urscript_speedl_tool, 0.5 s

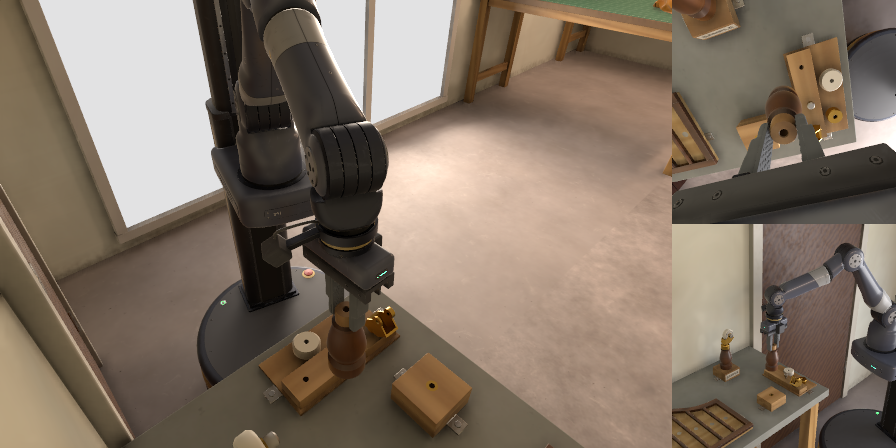R 9 451 386, 0 100 -2, -67 2 75, 29. Base. Camera 644, -1 62 78, 100 1 0

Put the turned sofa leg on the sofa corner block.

speedl(in_tool([-0.123, -0.158, 0.012, -0.02, -0.03, -1.83]), a=5)
rq_move(255)
set_base([0.000, 0.000, 0.000])
